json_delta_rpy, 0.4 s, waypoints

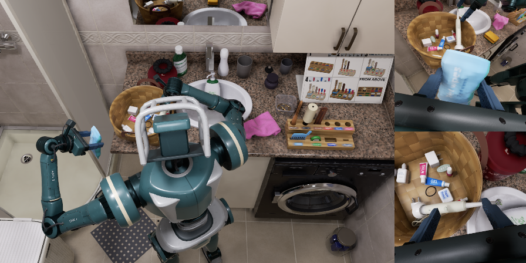R 497 -163 1049, 45 6 -89, 52 -83 20, 80. L 397 200 1131, 14 -77 -63, -98 -18 0, 61. Base. Camera -460 182 2327, 48 -25 -84, -49 -87 -2

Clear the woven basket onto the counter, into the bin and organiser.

{"right": {"position": {"x": 23.4, "y": 66.5, "z": -24.8}, "rotation": {"roll": -8.5, "pitch": 10.7, "yaw": 6.8}}, "left": {"position": {"x": -0.1, "y": 0.3, "z": 0.4}, "rotation": {"roll": -0.1, "pitch": 0.0, "yaw": 0.0}, "grip": 0.54}}
